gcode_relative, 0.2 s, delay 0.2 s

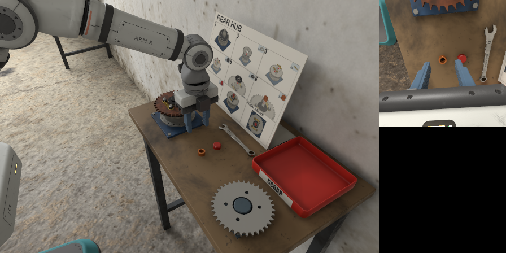R 714 -36 101, 0 0 -100, 99 14 0, 46. Base. Camera 498 -594 605, 25 72 -65, 93 -36 -4

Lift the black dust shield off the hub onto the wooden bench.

G91 G1 X-2.8 Y41.9 Z14.7 A0.0 B0.0 C0.0 S46.2
